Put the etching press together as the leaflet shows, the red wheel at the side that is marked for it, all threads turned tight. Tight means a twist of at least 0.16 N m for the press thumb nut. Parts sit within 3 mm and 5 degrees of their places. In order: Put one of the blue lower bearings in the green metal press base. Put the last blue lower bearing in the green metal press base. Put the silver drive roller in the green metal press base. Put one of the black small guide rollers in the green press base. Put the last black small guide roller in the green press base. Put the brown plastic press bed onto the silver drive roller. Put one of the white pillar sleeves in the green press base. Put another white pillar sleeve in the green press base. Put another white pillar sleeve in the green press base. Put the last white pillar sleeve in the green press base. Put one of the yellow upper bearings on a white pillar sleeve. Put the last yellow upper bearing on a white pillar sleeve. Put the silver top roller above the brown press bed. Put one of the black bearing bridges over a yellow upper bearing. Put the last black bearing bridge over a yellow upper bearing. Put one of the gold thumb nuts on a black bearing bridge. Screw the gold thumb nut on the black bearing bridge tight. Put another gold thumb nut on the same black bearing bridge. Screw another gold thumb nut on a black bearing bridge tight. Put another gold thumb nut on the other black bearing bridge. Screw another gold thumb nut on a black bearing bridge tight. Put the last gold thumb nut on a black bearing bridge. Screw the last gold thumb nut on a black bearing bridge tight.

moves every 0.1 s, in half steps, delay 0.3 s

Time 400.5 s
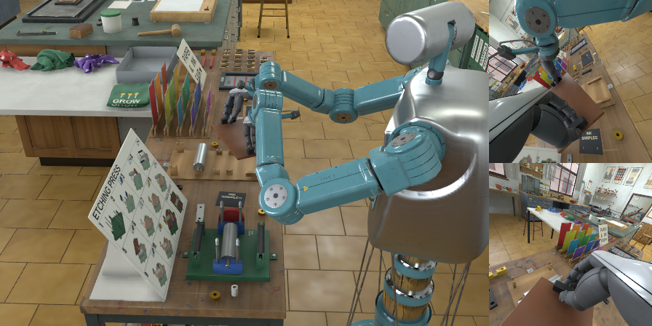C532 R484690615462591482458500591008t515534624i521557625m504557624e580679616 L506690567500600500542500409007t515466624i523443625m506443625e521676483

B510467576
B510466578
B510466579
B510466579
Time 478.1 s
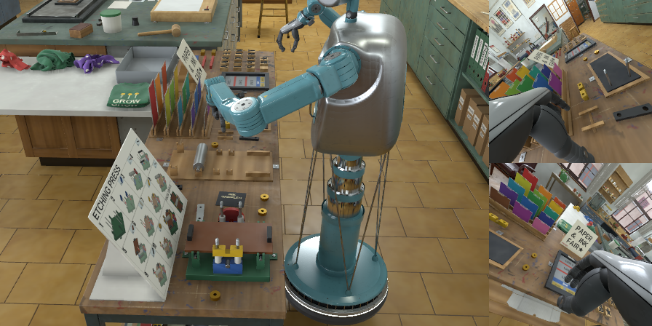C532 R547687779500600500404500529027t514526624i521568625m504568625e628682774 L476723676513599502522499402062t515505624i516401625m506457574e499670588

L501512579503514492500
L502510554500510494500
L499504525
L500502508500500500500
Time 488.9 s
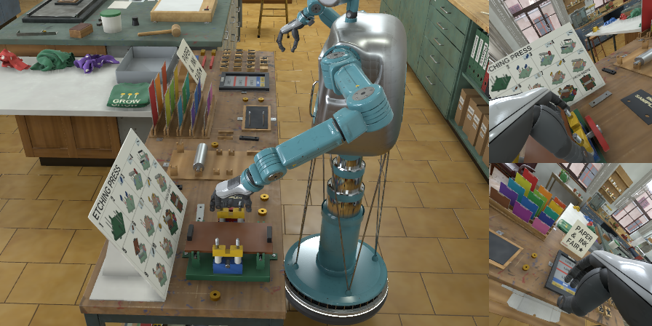C532 R547688779500600500404500529027t514526624i521568625m504568625e628682774 L489713527500597526600500498060t515504624i515402625m506456574e575636524

L472504613494508500500
L471514617494508500500e436472506
L471518617494506500500e433496503
L471520617496506501500e439528497
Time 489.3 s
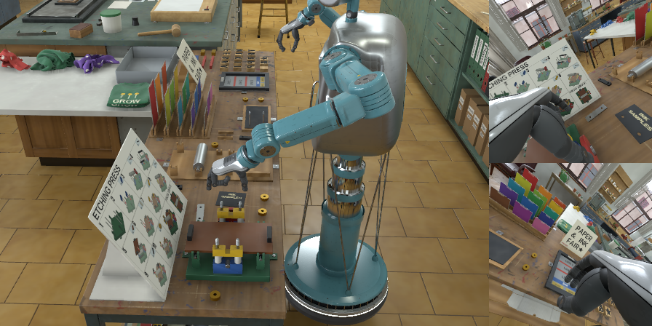C532 R547688779500600500404500529027t514526624i521568625m504568625e628682774 L485703540501597523600500495060t515504624i515402625m506456574e574627525

L471518614496506501500
L469516613494506503500
L469516613493506501500
L471516611493506501500
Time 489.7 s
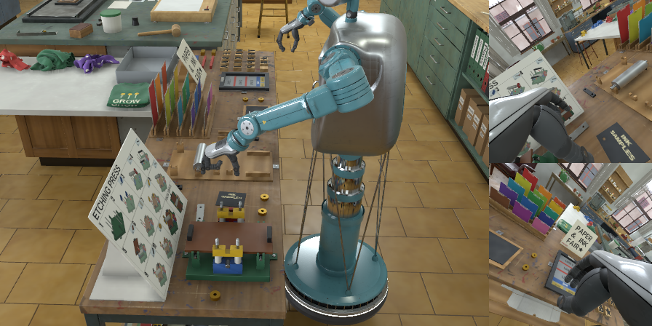C532 R547687779500600500404500529027t514526624i521568625m504568625e628682774 L479707565502598518599500489060t515504624i515402625m506456574e560626526

L474516603494506503500
L476514590496504501500
L483510569496504501500
L489508546
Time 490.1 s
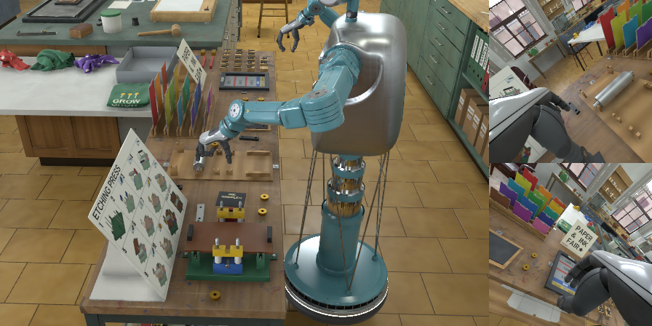C532 R547688779500600500404500529027t514526624i521568625m504568625e628682774 L473711589502599513599500485060t515504624i515402625m506456574e544641528

L495504524
L498502507
hold
hold
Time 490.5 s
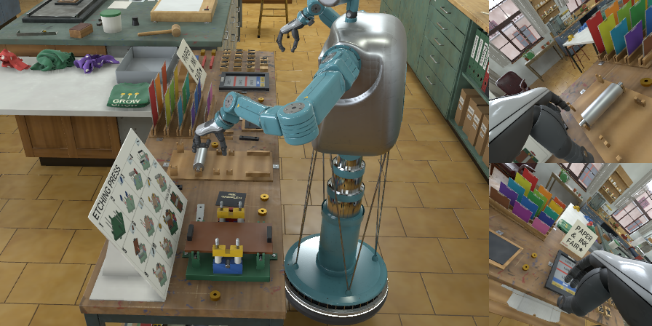C532 R547688779500600500404500529027t514526624i521568625m504568625e628682774 L469713604502599510598500482060t515504624i515402625m506456574e532652534

hold
Lt501501500i501499500m500500504
L500500500t501504500i504496500m499495523
Lt500506499i507493499m499473543
Lt500506499i507494499m500448544
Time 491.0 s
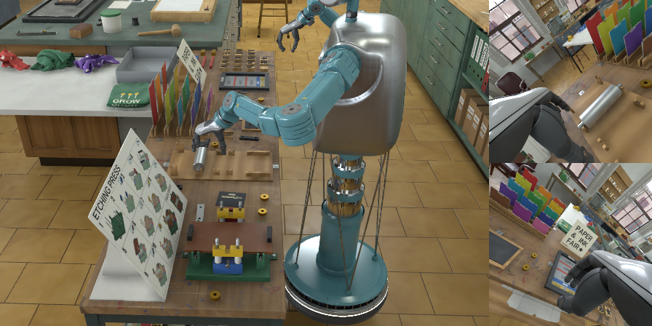C532 R547688779500600500404500529027t514526624i521568625m504568625e628682774 L469713605502599511598500482060t515504624i515402625m506457575e532652534

Lm501446525
Lt500503499m502467506
Lm501483500
Lt500501500
